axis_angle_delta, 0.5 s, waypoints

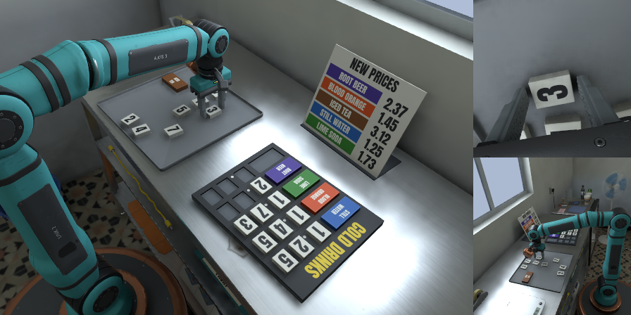R 577 94 23, 0 0 -100, -100 2 0, 57. Camera 32 -649 730, 46 54 -70, 76 -65 0

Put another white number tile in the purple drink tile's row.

position: 0.0 0.0 0.9; rotation: -0.30 0.95 0.02 0.1; gripper: 3.3
